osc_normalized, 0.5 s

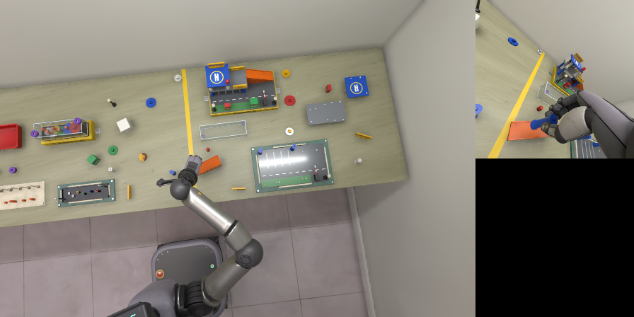R 539 -196 139, 1 0 -100, 92 -40 1, 6, tips 13 27 104, 20 47 105, 5 46 105, -8 35 48. Base. Camera 353 -340 1319, 16 -2 -99, -14 -99 0

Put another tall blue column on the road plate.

[-0.086, -0.761, -0.037, -0.007, 0.000, -0.012, 1.00, -0.006, 0.000, 0.000, 0.000, 0.000, 0.000, 0.000, 0.000, 0.000, 0.000, 0.006, -0.005, 0.000, 0.000, 0.000]
